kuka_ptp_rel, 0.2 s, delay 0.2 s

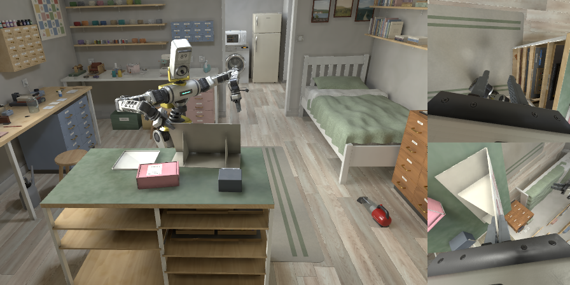R joints 123 78 -115 78 -41 84 -28, 453 -387 1053, 22 69 -69, -55 67 50, 3. L joints 132 76 -124 131 -90 80 -97, 368 292 961, 26 0 -97, 49 -86 13, 41. Torso joints 359. Base. Camera 1789 -1335 1704, -66 62 -42, 70 72 -3

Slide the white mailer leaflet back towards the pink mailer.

R: PTP_REL {A1 -0.02, A2 0.03, A3 0.01, A4 -0.17, A5 0.01, A6 0.14, A7 -0.13}
R: GRIP(3.4)
